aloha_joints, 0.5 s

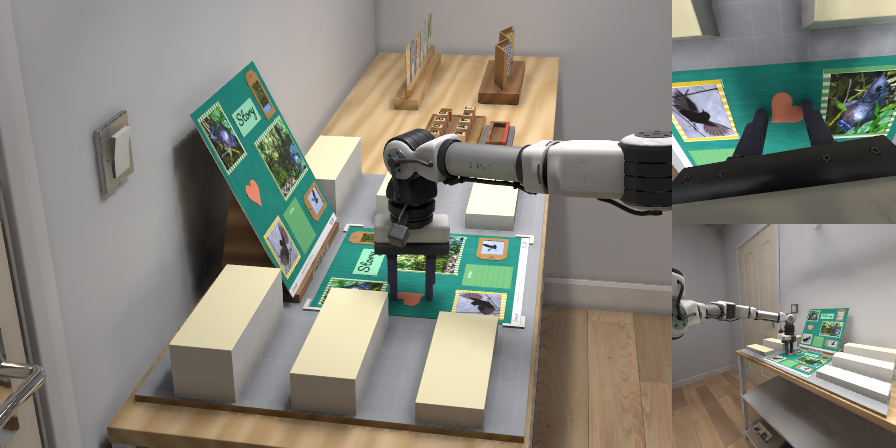R joints -39 95 100 81 84 81 50, 834 -6 26, 0 0 -100, 100 -2 0, 43. Torso joints 614. Base. Camera 870 1349 746, 5 -91 -41, -100 -4 -3
[-0.681, 1.659, 1.742, 1.409, 1.460, 1.418, 0.877, 0.39, 0.614, 0.000, 0.000, 0.000]

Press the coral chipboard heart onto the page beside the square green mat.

[-0.691, 1.659, 1.742, 1.434, 1.466, 1.420, 1.016, 0.39, 0.614, 0.000, 0.000, 0.000]
